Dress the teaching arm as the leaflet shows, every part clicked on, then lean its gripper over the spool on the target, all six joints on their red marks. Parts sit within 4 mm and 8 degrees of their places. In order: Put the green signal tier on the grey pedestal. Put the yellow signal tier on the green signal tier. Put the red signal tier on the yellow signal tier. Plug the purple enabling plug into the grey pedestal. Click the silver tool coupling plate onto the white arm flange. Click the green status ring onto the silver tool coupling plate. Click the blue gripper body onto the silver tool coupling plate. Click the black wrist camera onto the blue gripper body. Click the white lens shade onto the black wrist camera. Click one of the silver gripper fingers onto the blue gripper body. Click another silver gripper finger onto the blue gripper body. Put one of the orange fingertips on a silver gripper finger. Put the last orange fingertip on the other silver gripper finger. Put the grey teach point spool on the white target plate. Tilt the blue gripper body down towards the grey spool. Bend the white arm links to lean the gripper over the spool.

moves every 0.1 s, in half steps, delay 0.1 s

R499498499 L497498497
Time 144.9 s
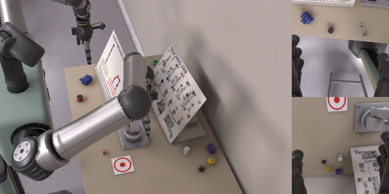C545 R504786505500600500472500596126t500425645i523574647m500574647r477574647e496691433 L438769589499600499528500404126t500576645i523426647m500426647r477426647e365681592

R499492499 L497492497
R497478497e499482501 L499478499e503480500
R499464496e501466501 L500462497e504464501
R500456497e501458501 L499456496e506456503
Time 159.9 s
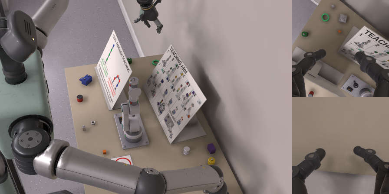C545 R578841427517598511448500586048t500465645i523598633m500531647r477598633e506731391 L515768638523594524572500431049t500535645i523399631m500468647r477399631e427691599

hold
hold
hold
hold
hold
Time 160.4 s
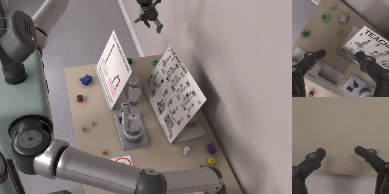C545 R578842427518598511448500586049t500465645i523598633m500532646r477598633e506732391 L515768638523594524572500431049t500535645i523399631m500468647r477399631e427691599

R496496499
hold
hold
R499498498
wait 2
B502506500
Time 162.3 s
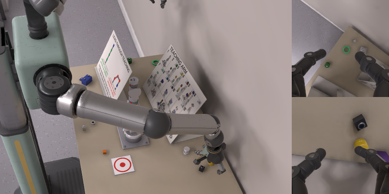C545 R584841489518598511448500586049t500465645i523598633m500532646r477598633e512731448 L522769699523594524572500431049t500535645i523399631m500468647r477399631e434691656

B513531500
B509522500
B504510500
hold
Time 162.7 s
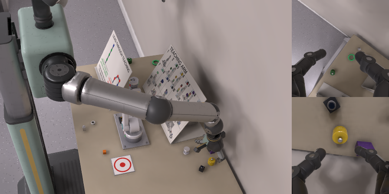C545 R586841501518598511448500586049t500465645i523598633m500532646r477598633e514731464 L523768712523594524572500431049t500535645i523399631m500468647r477399631e435691672

hold
hold
hold
hold
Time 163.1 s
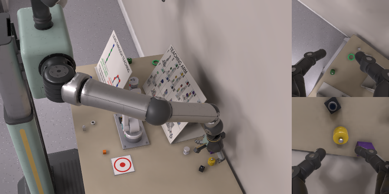C545 R586841500518598511448500586049t500465645i523598633m500532646r477598633e514731464 L523767711523594525572500431049t500535645i523399631m500468647r477399631e435691672

hold
hold
hold
hold
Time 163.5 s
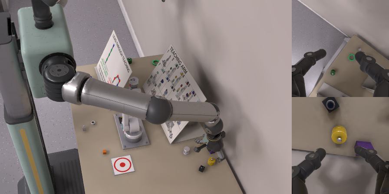C545 R586842501518598511448500586049t500465645i523598633m500532646r477598633e514731465 L523768712523594524572500431049t500535645i523399631m500468647r477399631e435691672

L483524487497498503500e500520508
L468554474494496507500e492534519
L454580465489494509500
L446592459486490512500
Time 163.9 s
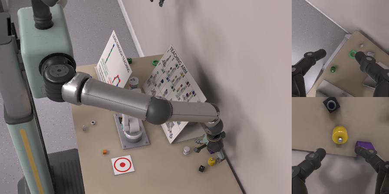C545 R586842501518598511448500586049t500465645i523598633m500532646r477598633e514731464 L519776708520596522574500432049t500535645i523399631m500468647r477399631e434695675

L443598454483488514500
L443598452479488515500
L441598451478488517500
L440600451478488517500
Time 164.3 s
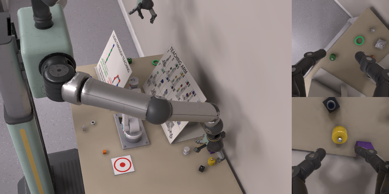C545 R586841501518598511448500586049t500465645i523598633m500532646r477598633e514731465 L506798698507599510580500439049t500535645i523399631m500468647r477399631e431703679

L441598451477488514500
L439598453477488514500
L439600453479488515500
L442598456480490511500
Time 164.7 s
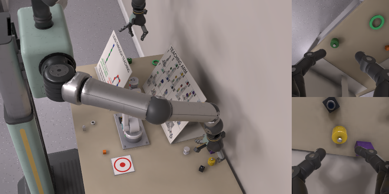C545 R586841501518598511448500586049t500465645i523598633m500532646r477598633e514731465 L493820687496600493585500447049t500535645i523399631m500468647r477399631e430714681

L455588463483492507500
L470572476488494505500
L485552487
L493536494498498501500
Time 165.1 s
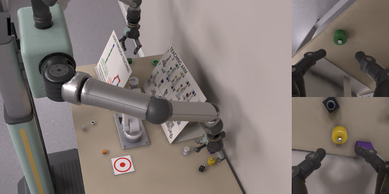C545 R586841501518598511448500586049t500465645i523598633m500532646r477598633e514731465 L484838680490598482588500452049t500535645i523399631m500468647r477399631e430724682

L497516497
L499502498
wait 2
L498498499
hold
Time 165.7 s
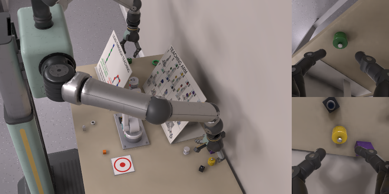C545 R586841501518598511448500586049t500465645i523598633m500532646r477598633e514731465 L484842680490598482588500452049t500535645i523399631m500468647r477399631e431727681

L498498501
hold
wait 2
L499514498
L497530497
